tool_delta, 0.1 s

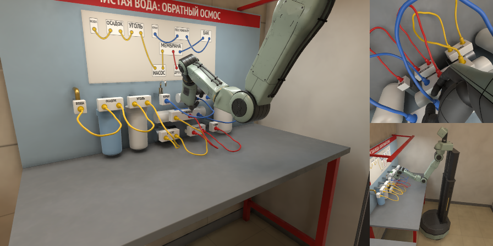R 76 153 1126, 46 24 85, -49 87 2, 8, tips 22 38 128, 24 76 131, 8 53 90, -13 48 80. Base. Camera 396, 0 24 97, 100 1 0

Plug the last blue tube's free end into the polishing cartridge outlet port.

R502499493500500500499t500499500i500501500m500500500r500501499 B500500500
